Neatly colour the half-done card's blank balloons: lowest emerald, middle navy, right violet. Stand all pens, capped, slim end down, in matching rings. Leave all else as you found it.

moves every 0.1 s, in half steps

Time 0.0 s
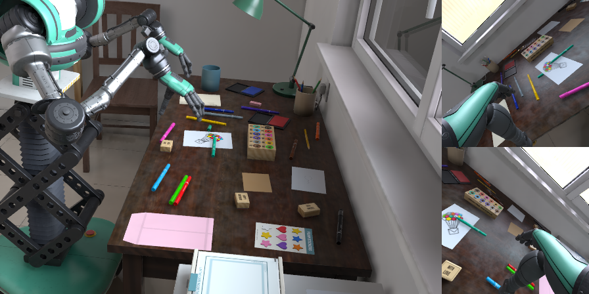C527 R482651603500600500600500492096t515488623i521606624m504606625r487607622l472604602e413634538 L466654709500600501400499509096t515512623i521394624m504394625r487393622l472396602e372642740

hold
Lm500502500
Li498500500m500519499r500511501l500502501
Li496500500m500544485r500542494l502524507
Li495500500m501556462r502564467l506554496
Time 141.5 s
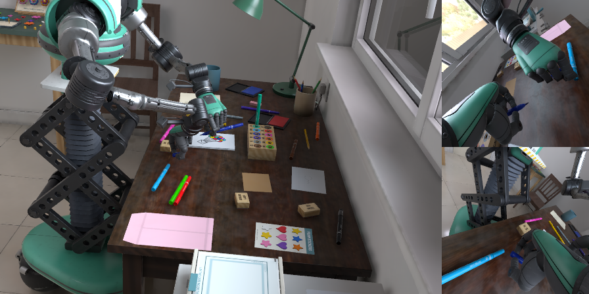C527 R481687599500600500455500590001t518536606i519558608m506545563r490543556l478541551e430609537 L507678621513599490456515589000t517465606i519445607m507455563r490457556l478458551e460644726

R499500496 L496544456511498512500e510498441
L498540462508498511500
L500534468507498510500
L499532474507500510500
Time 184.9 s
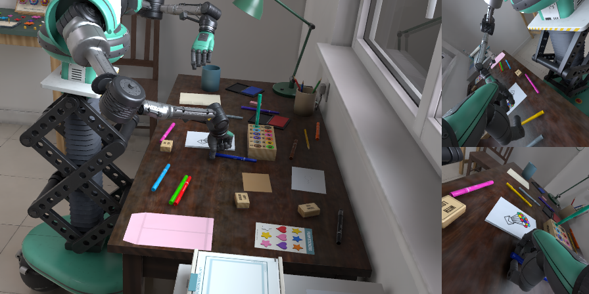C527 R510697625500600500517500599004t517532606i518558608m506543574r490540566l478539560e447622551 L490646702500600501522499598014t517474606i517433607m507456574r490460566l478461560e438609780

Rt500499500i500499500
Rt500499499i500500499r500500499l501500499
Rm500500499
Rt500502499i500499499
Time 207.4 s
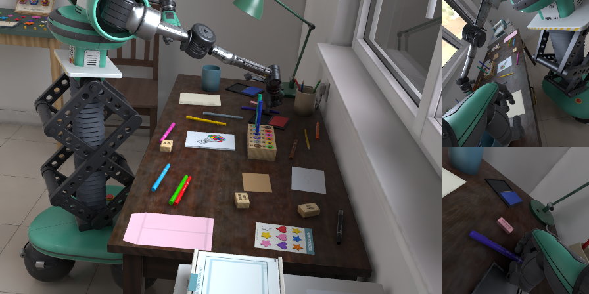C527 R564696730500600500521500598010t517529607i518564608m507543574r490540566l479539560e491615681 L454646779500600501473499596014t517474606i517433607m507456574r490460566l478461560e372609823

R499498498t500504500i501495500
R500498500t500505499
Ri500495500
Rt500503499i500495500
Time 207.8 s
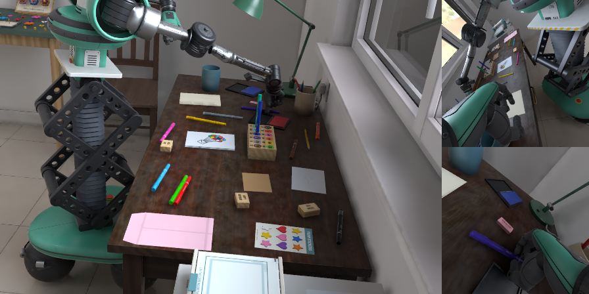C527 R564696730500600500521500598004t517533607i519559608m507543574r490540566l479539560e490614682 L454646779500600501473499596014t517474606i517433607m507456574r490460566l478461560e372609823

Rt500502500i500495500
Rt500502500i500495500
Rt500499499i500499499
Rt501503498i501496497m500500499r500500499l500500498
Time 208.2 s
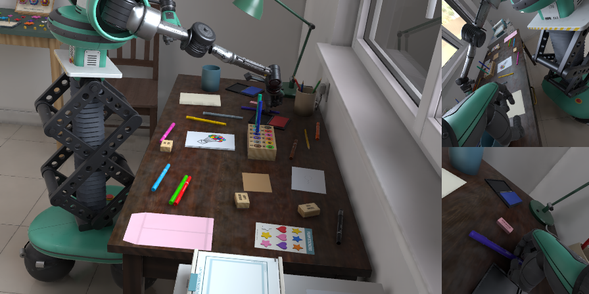C527 R564696730500600500521500598002t517533606i519556608m507543574r490540566l479539560e490614682 L454646779500600501473499596014t517474606i517433607m507456574r490460566l478461560e372609823

Rt501507496i501493495m500500497r500500497
Rt501509496i502492495l501500497
Rt501510495i502491495m500500497r500500497
Ri502490495m500500497r500500497l501501497
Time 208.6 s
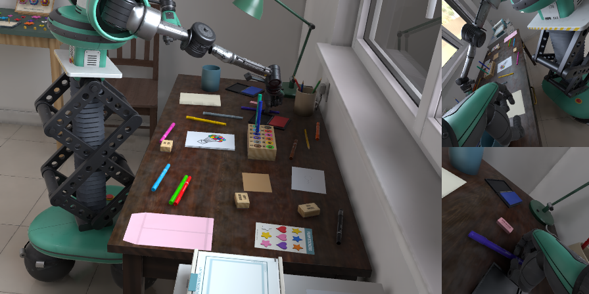C527 R564696730500600500521500598001t518534606i519556608m507543570r490540563l479539557e490614682 L454646779500600501473499596014t517474606i517433607m507456574r490460566l478461560e372609823

Rm500500497
Rm500500497r500500497l500500498
Rm500500497r500500497l500500498
R500498500
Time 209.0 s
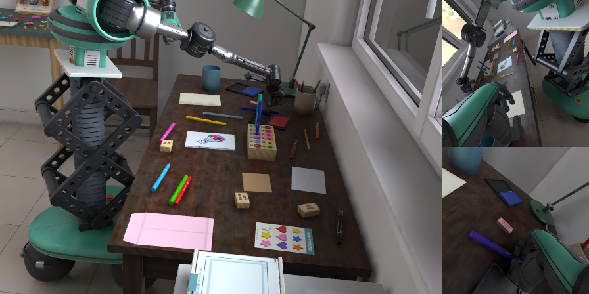C527 R564696730500600500521500598001t518534607i519556608m507543567r490540559l479540554e490614682 L454646779500600501473499596014t517474606i517433607m507456574r490460566l478461560e372609823

R503494500m500500497r500501497l500501498
R503490500
hold
Rm500501498r499501499l500501498
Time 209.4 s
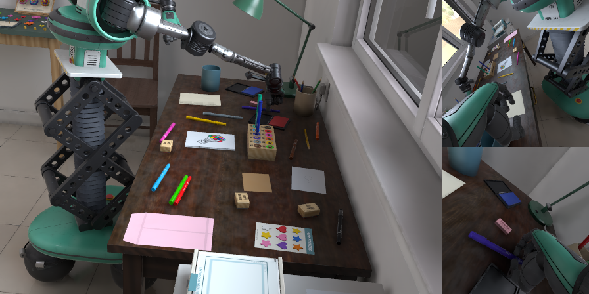C527 R565695730500600500521500598001t518534607i519556609m507544564r490541557l478541552e490613683 L454646779500600501473499596014t517474606i517433607m507456574r490460566l478461560e372609823

hold
hold
R506494501m500501500r500502499
R508488501e513514459
R509484499e513510459
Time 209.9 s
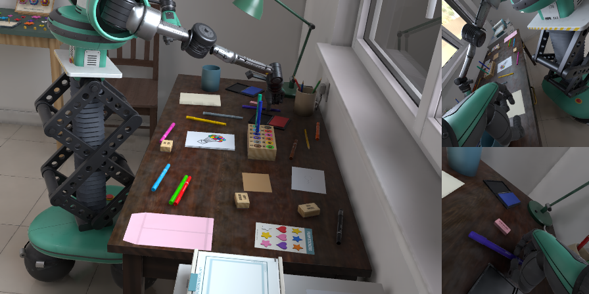C527 R566694730500600500521500598002t518534607i519556609m507545563r490543556l478542551e492614679 L454646779500600501473499596014t517474606i517433607m507456574r490460566l478461560e372609823

R506482498e509504471
R505480497e512504465
R502478496e513508453
R499478491e511512440
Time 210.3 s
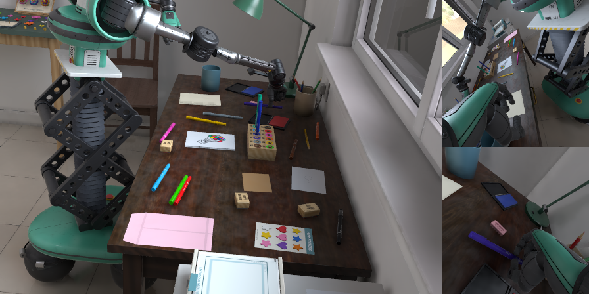C527 R567690730500600500521500598002t518534607i519556609m507545563r490543556l478542551e494615671 L454646779500600501473499596014t517474606i517433607m507456574r490460566l478461560e372609823

R490478490e512512430
R483474487
R478476486
R476472487
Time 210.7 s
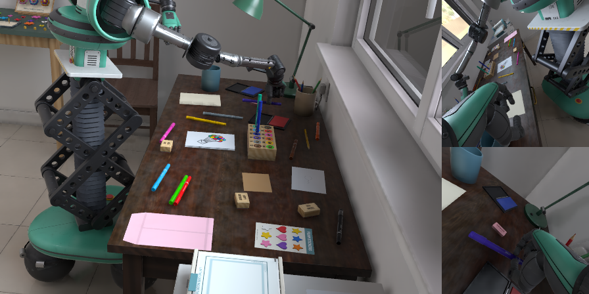C527 R564685727500600500521500598002t518534607i519556609m507545563r490543556l478542551e495617657 L454646779500600501473499596014t517474606i517433607m507456574r490460566l478461560e372609823

R473474487
R470474485
R467476484
R464474484
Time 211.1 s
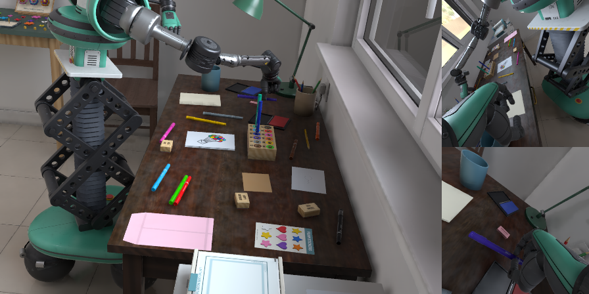C527 R559681725500600500521500598002t518534607i519556609m507545563r490543556l478542551e495616644 L454646779500600501473499596014t517474606i517433607m507456574r490460566l478461560e372609823

R461474483
R457474484
R452476485
R448476483
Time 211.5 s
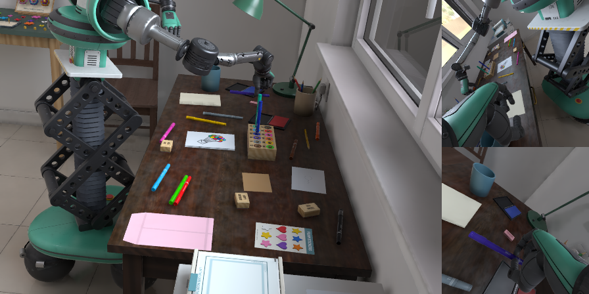C527 R550675721500600501521499598002t518534607i519556609m507545563r490543556l478542551e493614633 L454646779500600501473499596014t517474606i517433607m507456574r490460566l478461560e372609823

R448478483
R466484490
R485494496
hold
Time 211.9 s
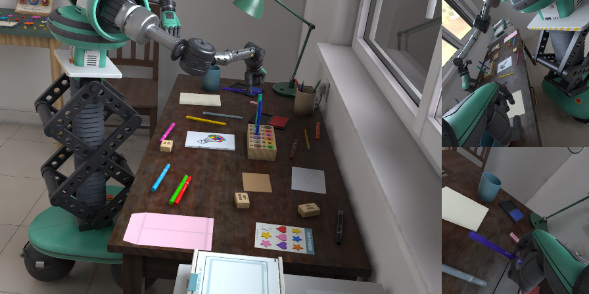C527 R542672719500600501521499598002t518534607i519556609m507545563r490543556l478542551e491613626 L454646779500600501473499596014t517474606i517433607m507456574r490460566l478461560e372609823

hold
hold
hold
R500486500e506488501
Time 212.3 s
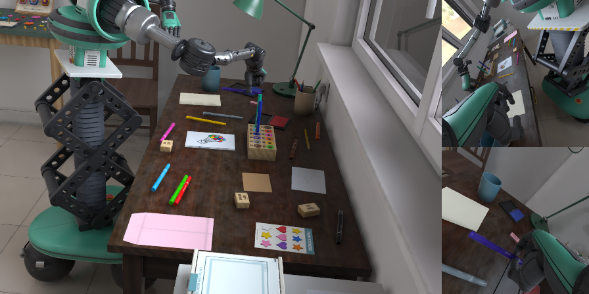C527 R542672719500600501521500598002t518534607i519556609m507545563r490543556l478542551e491613627 L454646779500600501473499596014t517474606i517433607m507456574r490460566l478461560e372609823

R501474502498498501500
R497464507498490501500
R489464515500480503500
R475478527500470503500
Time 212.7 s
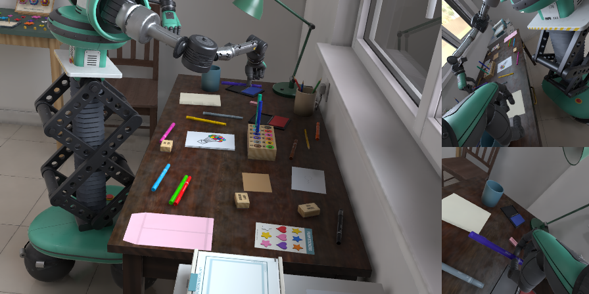C527 R541665721499600500512500599002t518534607i519556609m507545563r490543556l478542551e493610628 L454646779500600501473499596014t517474606i517433607m507456574r490460566l478461560e372609823

R462502537500464503500
R450528548500462503500
R444544552501462502500
R437558557500462500500
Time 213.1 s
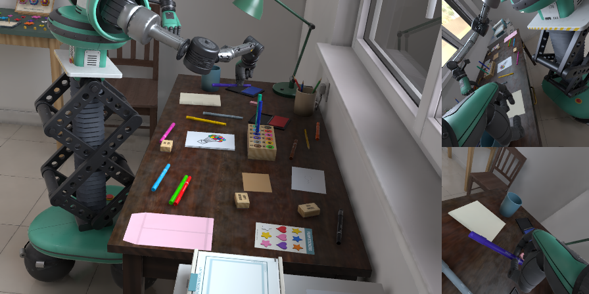C527 R531672730497600499485500599002t518534607i519556609m507545563r490543556l478542551e494614636 L454646779500600501473499596014t517474606i517433607m507456574r490460566l478461560e372609823

R436562555502462499500
R440560550502466499500
R450550540502470499500e497520541
R465536530500476497500
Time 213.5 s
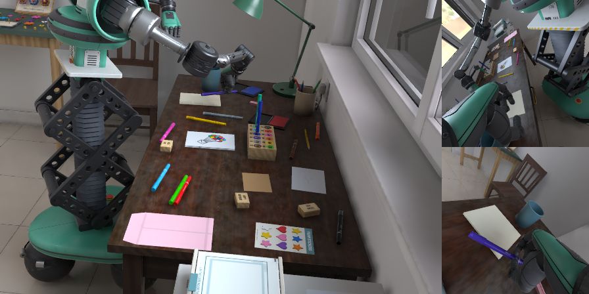C527 R519683740498600499463500593002t518534607i519556609m507545563r490543556l478542551e494620645 L454646779500600501473499596014t517474606i517433607m507456574r490460566l478461560e372609823

R478522521500482497500
R487510509502490499500
hold
hold
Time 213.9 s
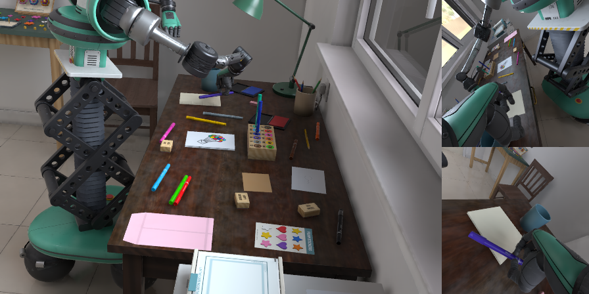C527 R517685742499600500457500590002t518534607i519556609m507545563r490543556l478542551e493621648 L454646779500600501473499596014t517474606i517433607m507456574r490460566l478461560e372609823

hold
R500500500
B498496495
B495489487
B490480476
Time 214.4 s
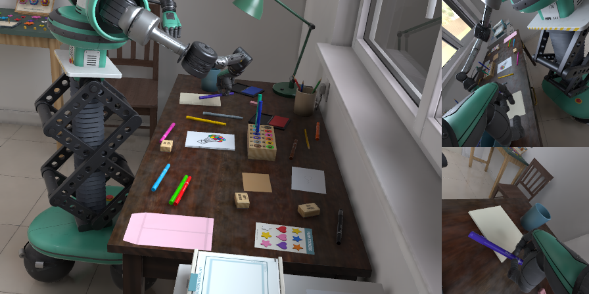C527 R517686740499600500458500591002t518534607i519556609m507545563r490543556l478542551e492621645 L455646778500600500474500597014t517474606i517433607m507456574r490460566l478461560e374609822

B486472467
B483465459
B480459452
B477455446
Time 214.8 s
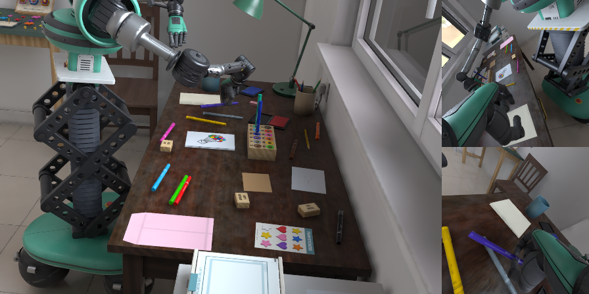C527 R520685714499600500467500594002t518534607i519556609m507545563r490543556l478542551e485621620 L462646758500600500484500599014t517474606i517433607m507456574r490460566l478461560e387609809

B475452442
B474450440
B474449440
B474450441
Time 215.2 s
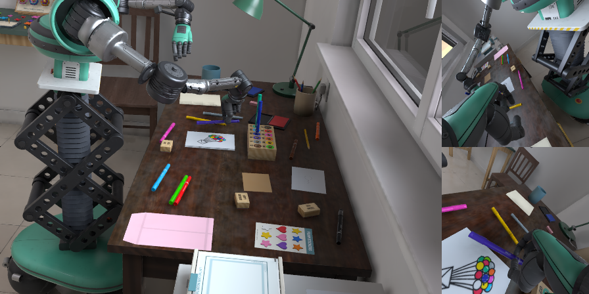C527 R519685666499600500485500599002t518534607i519556609m507545563r490543556l478542551e469621583 L470646719500600501502499600014t517474606i517433607m507456574r490460566l478461560e404609786

B476453444
B478458449
B481463456
B485469463
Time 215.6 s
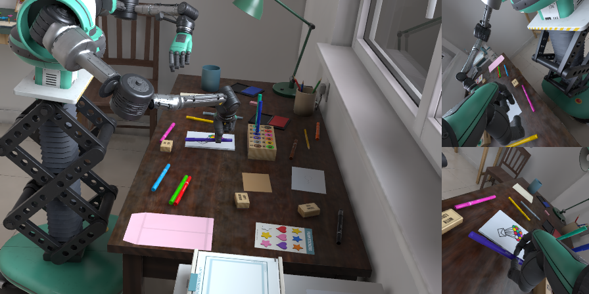C527 R512685627499600501500499600002t518534607i519556609m507545563r490543556l478542551e450621554 L470646688500600501517499599014t517474606i517433607m507456574r490460566l478461560e415609764

B489476472
B493485481
B497493491
hold
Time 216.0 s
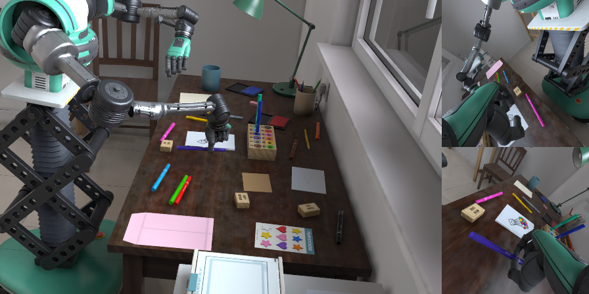C527 R507685613500600501505499600002t518534607i519556609m507545563r490543556l478542551e441621542 L470646676500600501523499597014t517474606i517433607m507456574r490460566l478461560e419609754

hold
hold
hold
hold
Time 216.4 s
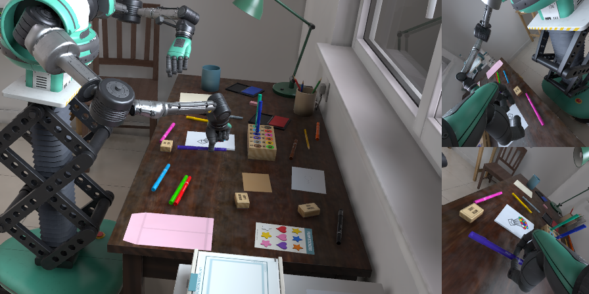C527 R507685613499600500505500600002t518534607i519556609m507545563r490543556l478542551e442621543 L470646676500600501523499597014t517474606i517433607m507456574r490460566l478461560e419609755

R499488498 L512510486497496500500
R501476502 L529524472494492502500
R511464502 L543540447492488503500
R524466500 L549550428491486504500
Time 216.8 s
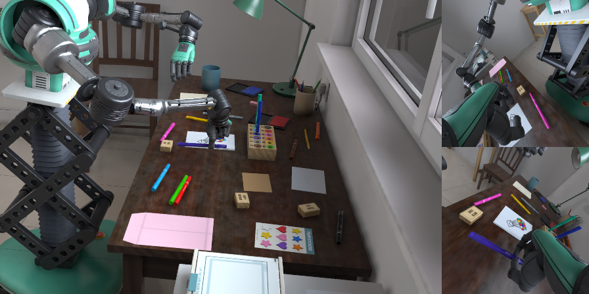C527 R507682613500600500506500600002t518534607i519556609m507545563r490543556l478542551e442620542 L474649672499600498519502598014t517474606i517433607m507456574r490460566l478461560e423615751

R549498497 L544556414492488503500
R568536496 L539558410494488502500
R560560499 L531558406496490501500
R542558500500500497500 L526558405496492501500
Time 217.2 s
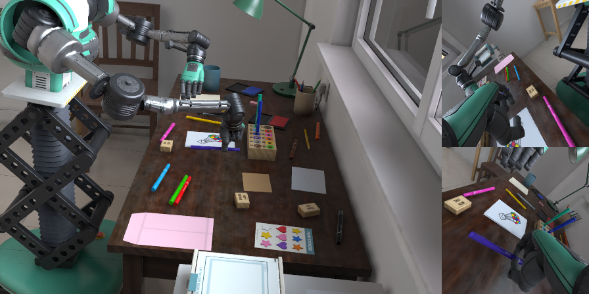C527 R519686613499600500505500600002t518534607i519556609m507545563r490543556l478542551e448621554 L483663653496600492509508599014t517474606i517433607m507456574r490460566l478461560e433626738

R519550499 L522556403498494501500
R506538498 L518556401500494500500
R500528497 L515556401503494498500
R500522500 L515556401505496497500e533520422
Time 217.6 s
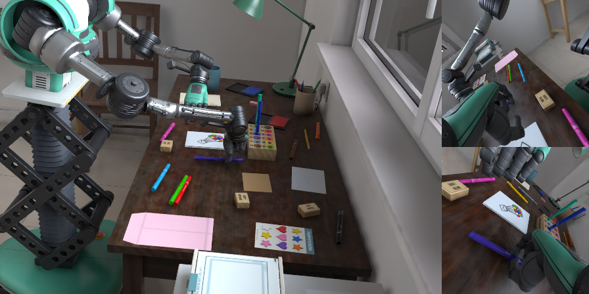C527 R522694613500600501505499600002t518534607i519556609m507545563r490543556l478542551e449623561 L487674633494600492505508600014t517474606i517433607m507456574r490460566l478461560e440634723

L516556402507498495500
L518554408507500493500
R500500500 L524546431509502491500
L529534457510502490500
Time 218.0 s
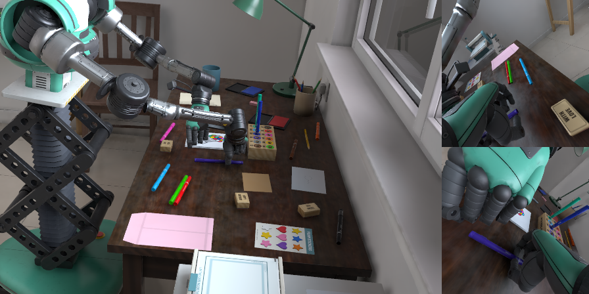C527 R522696613500600500505500600002t518534607i519556609m507545563r490543556l478542551e449623561 L491686616497600498505502600014t517474606i517433607m507456574r490460566l478461560e446636706

L530522481
L523514494
L514506500
L504500499499500498500
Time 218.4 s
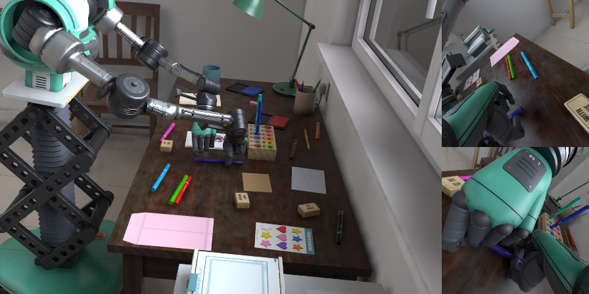C527 R522696613500600500505500600002t518534607i519556609m507545563r490543556l478542551e449623562 L496689613499600501505499600014t517474606i517433607m507456574r490460566l478461560e448636700

L500498500
hold
hold
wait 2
R501498502
